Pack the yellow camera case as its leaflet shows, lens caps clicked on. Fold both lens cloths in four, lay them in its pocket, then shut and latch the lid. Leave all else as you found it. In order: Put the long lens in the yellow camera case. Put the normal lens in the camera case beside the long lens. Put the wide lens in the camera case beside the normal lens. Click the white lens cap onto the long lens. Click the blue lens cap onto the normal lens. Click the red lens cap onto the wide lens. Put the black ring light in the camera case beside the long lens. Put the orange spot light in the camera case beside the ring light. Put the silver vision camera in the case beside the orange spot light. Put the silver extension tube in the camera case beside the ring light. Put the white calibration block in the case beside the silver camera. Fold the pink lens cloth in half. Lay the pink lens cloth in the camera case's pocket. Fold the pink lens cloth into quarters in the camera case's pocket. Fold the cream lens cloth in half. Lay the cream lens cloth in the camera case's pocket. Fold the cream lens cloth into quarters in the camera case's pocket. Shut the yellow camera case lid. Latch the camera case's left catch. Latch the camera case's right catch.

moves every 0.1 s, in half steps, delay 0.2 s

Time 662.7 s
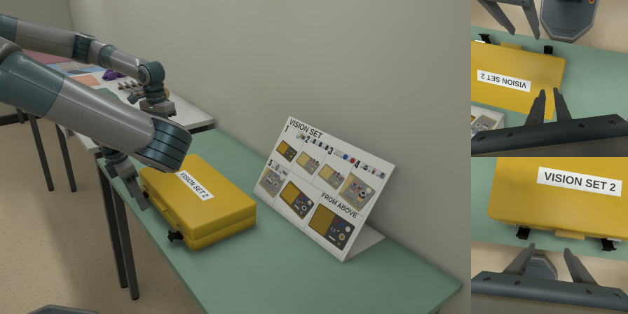C528 R429671494521597514557500418076e469585422 L446648536511599492419513557021e368571587

R462504536501500502496 L558512419493500488497e544516449
R460508543 L554520420494500489500
R457514548500500500496 L550528426495500491497
R456520551 L544532433
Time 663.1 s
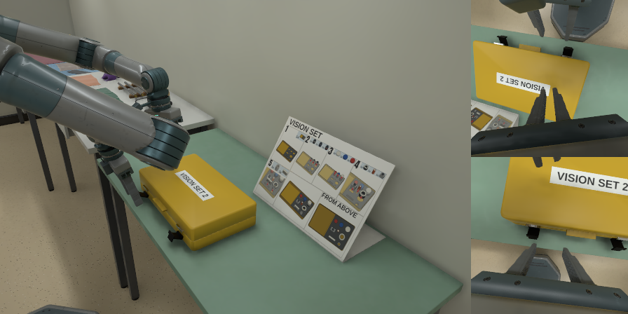C528 R424671499520597515557500418068e466588429 L455651523517598489420520557018e374574579

R459522548500500500496 L534532447
R470520540 L525526461
R479514528500500500496 L517518473
R487508516 L509510485
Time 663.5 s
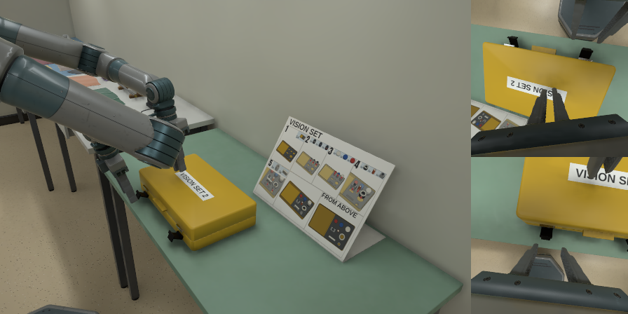C528 R419674506520597514557500418060e463591436 L461655514519597488421522557015e379577572

R491502508502500499496
L499502498500500500500
R496498501500500500496
R497498500500500500500
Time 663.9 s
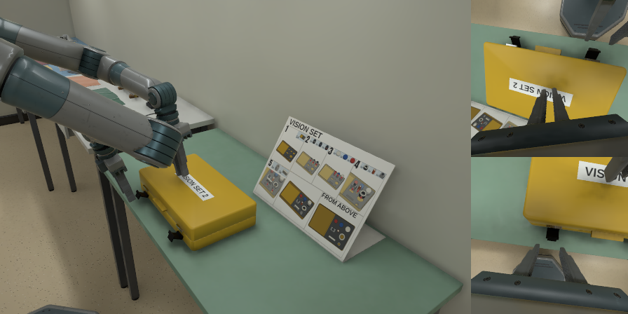C528 R417676509521597514557500418052e460593440 L463657512519597488421523557015e381579568

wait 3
R500500500
R498500501500500500497 L496496501
hold
hold
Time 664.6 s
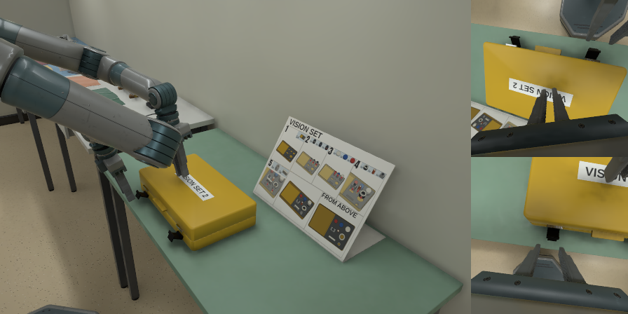C528 R417676509521597514557500418048e460593440 L463658512519597488421523557015e381579568

L497498500
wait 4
R500500500
R502502499 L497500500
R503506500 L497502500
R506510501 L497504500
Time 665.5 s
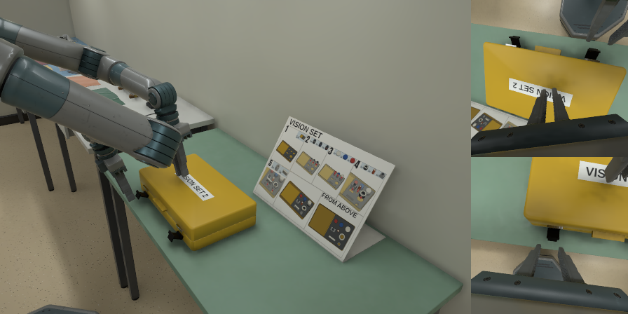C528 R417676509520597514557500418045e460593440 L463657512519597488421523557015e381579568

R507512502 L499506498
R510516502502500499500 L499508498
R513516503 L499508498
R514516504502498499497 L499508498
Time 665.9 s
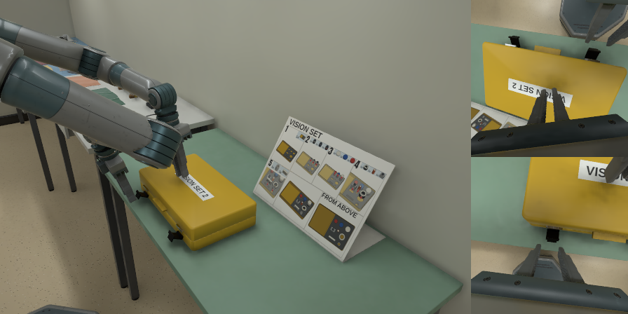C528 R418678509520597514557500418045e460593440 L463658512519597488421523557015e381579568

R513514507 L499508498
R512510508 L497506500
R509506505 L497506500
R507502505
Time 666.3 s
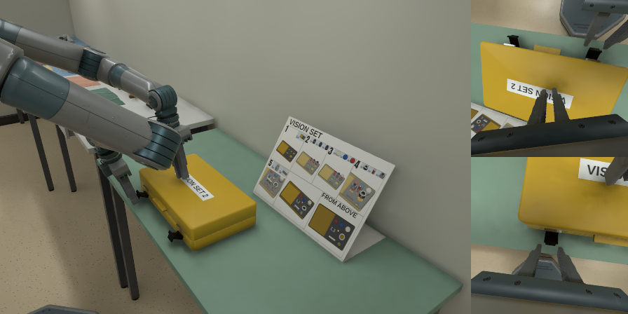C528 R420680510521597515558500418042e460593439 L463660512519597488421523557015e381580567

R503500503
hold
hold
hold
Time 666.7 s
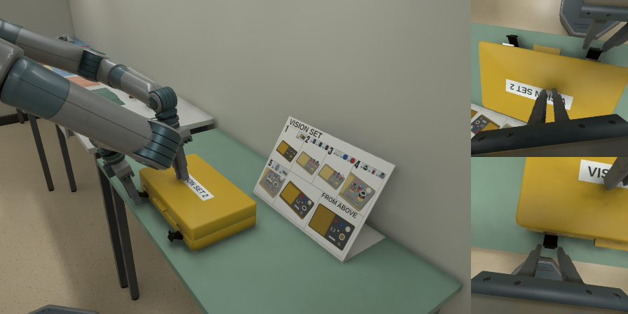C528 R422681511521597515558501419042e461593439 L463661512519597488421523557015e381580567

L499500498
L499502498
L499506498
L499508498
L499510498
L499510498
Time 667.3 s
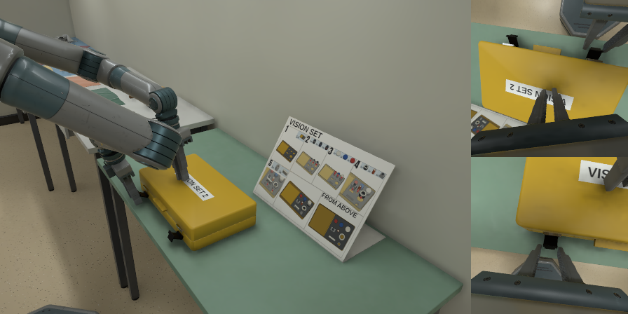C528 R422681511521597515558501419042e461593439 L463661512519597488421523557015e381581567

hold
hold
hold
hold
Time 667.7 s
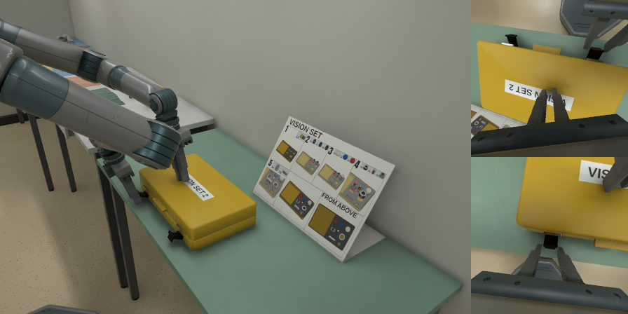C528 R421681511521597515558500419042e460593439 L463662512519597488421523557015e381581566

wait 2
R499498498500500500497
hold
R499498498500500500497
hold
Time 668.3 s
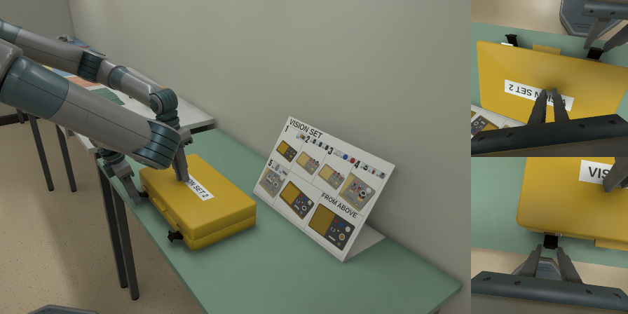C528 R421681511521597515558500419039e461593439 L463662512519597488421522557015e381581566

R500500500500500500497
hold
R500500500500500500497
hold
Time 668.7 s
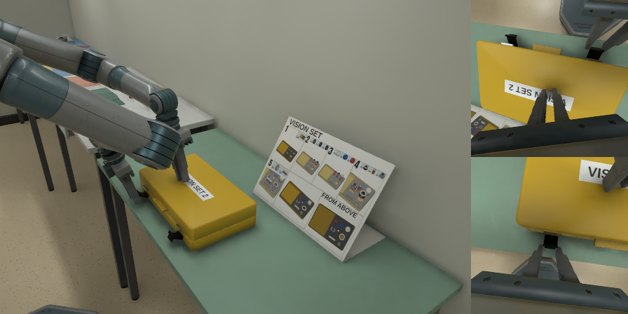C528 R421681511521597515558501419033e461593439 L463662512519597488421522557015e381581566

R497498500500500500497
hold
R497498500500500500497
hold
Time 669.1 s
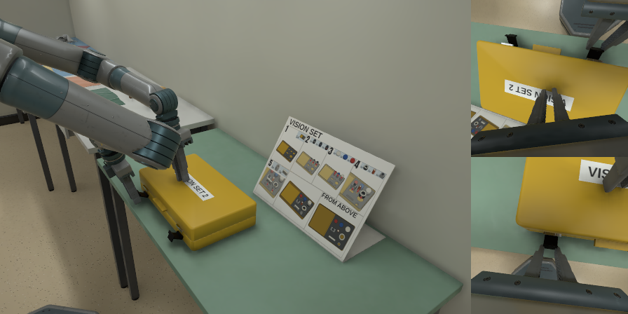C528 R422681511521597515558501419027e461593439 L463662512519597488421522557015e381581566

hold
hold
R499498498500500500497
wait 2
R499496498
R500492500
R500488500
R500484500
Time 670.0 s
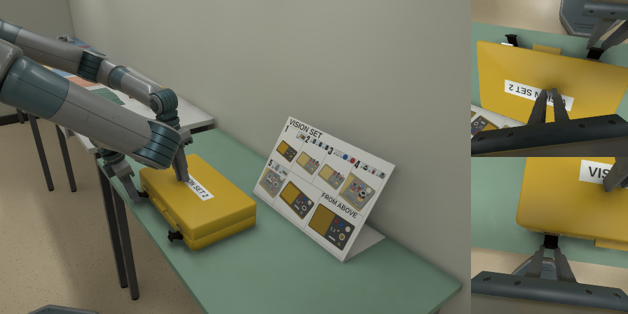C528 R421681511521597515558501419026e461593439 L463662512519597488421522557015e381581566

R501484502
R501484502
R503484503
R504484502
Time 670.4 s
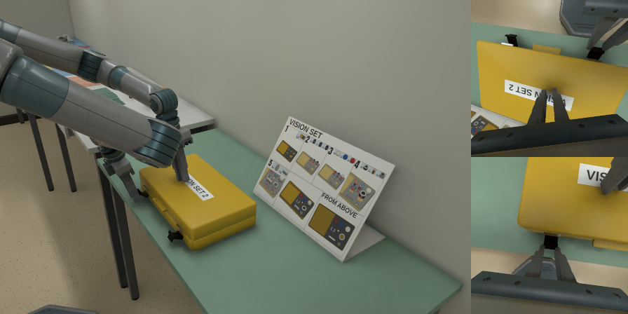C528 R422679511520597515558500418026e461592439 L463662512519597488421522557015e381581566

R504484502
R505486503
R505486503
R505488503
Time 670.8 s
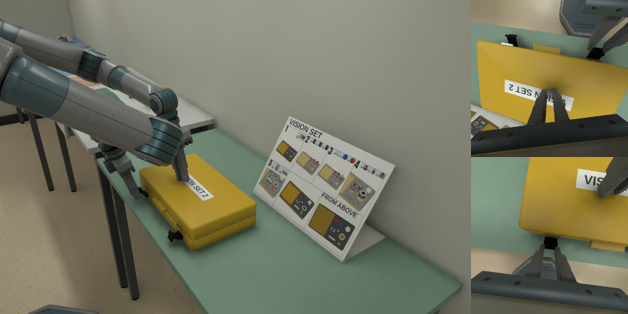C528 R422677512520597515558501418026e462591439 L463662512519597488421522557015e381581566

R507488505
R507488505
R508488506
R509490505
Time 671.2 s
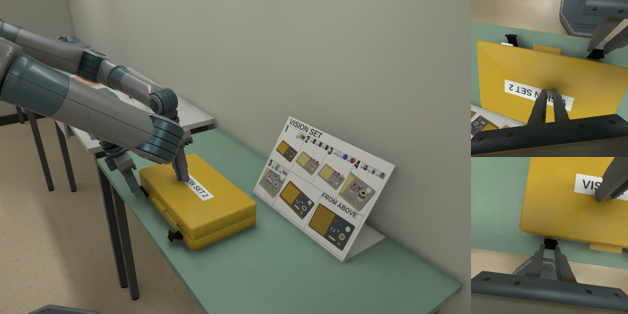C528 R423676512520597515558501418026e462590440 L463662512519597488421522557015e381581566

R507490505
R504494502
R500496500499500498500
hold
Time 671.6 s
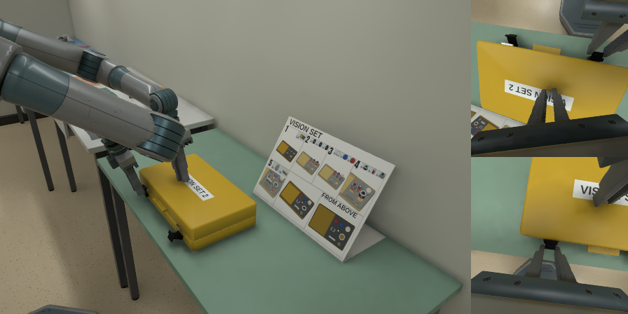C528 R425674513520597515558501418026e463589440 L463662512519597488421522557015e381581566

R500498500
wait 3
R501496502
R504496502
R505496503
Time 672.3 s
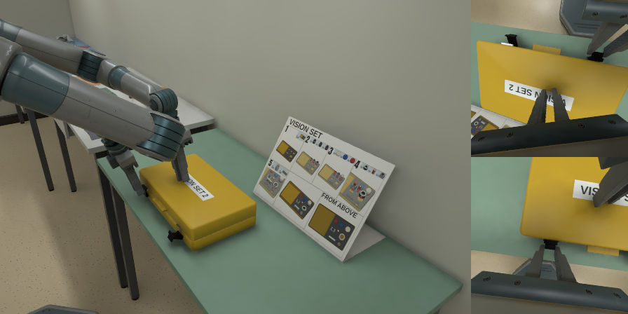C528 R425674513521597515558500418026e463589440 L463662512519597488421522557015e381581566

hold
R500498500500500500500
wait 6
R499498498502500499500
R499498498502500499503
hold
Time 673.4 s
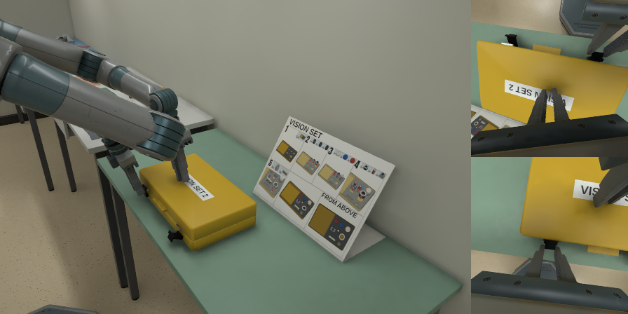C528 R425674513520597515558500419026e463589440 L463662512519597488421522557015e381581566

R497498497500500500515
R491498492
R480498482
R475498463
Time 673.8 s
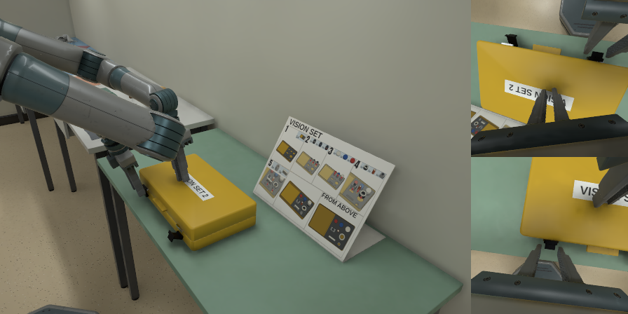C528 R425674513521597515558500418044e463589440 L463662512519597488421522557015e381581566

R476498442
R492498427
R516500418
R537502418
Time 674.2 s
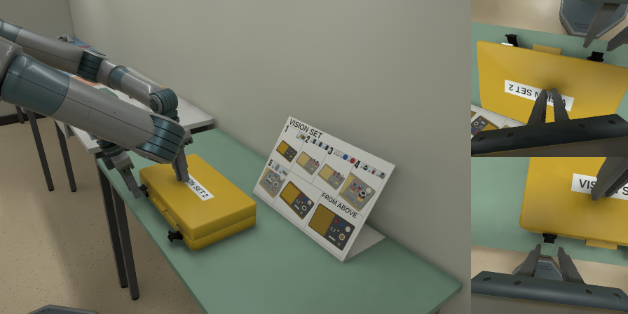C528 R421674508521597515558500418044e464590436 L463662512519597488421522557015e381581566

R548504417
R554504417499502498500
R554504417
R554502417
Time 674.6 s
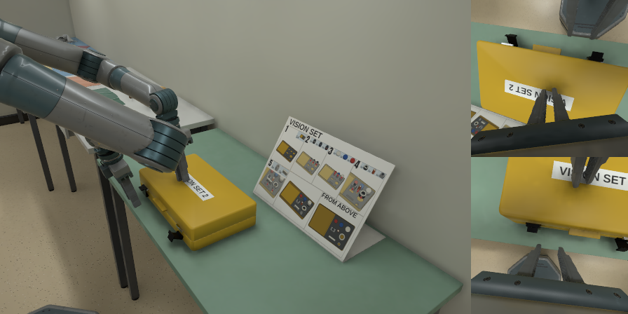C528 R427674495521597515558500419044e468587422 L463662512519597488421522557015e381581566

R554502417502500499500
R556502416
R556504416
R556504416
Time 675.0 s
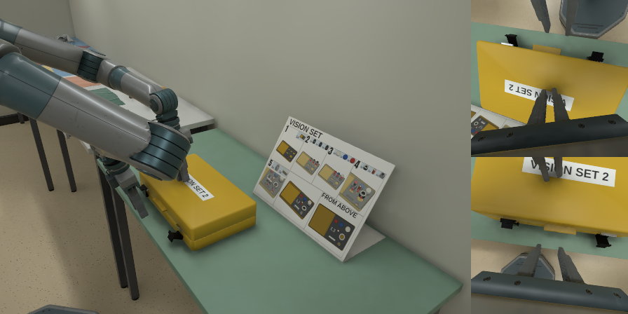C528 R434675484521597515557500418044e470583411 L463662512519598488421522557015e381581566

R554504417
R554506420
R555508425
R554512433
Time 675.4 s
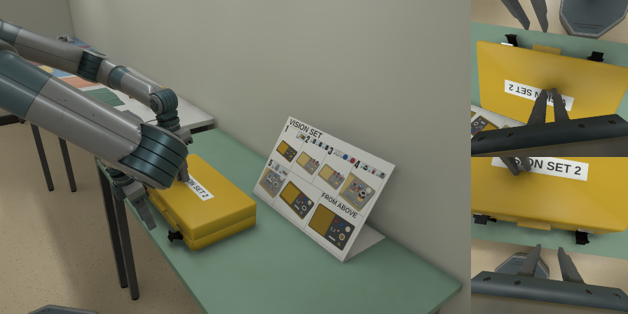C528 R444676469522596516557500418044e470576391 L463662512519598488421522557015e381581566

R551516446
R542516460
R531514472e499484480
R520510484
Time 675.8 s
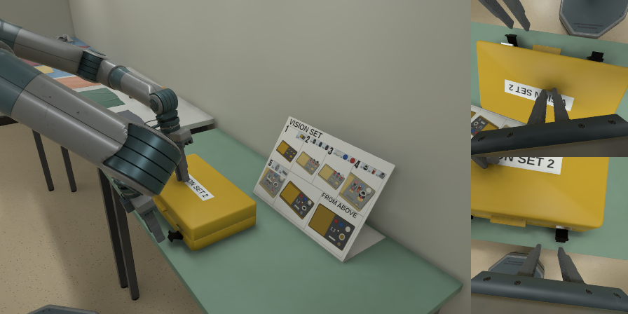C528 R452678460522596516558500418044e470572382 L463662512519598488421522557015e381581566

R509504492
hold
hold
hold
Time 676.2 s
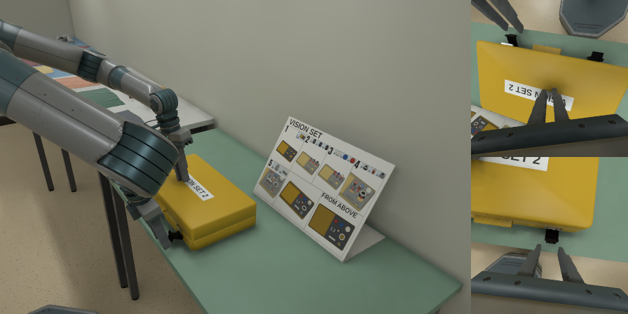C528 R456680456522596516558500418044e469570379 L463662512519598488421522557015e381581566

R501500502
R504502505
R509504508
R512506511497500500500
R512506511
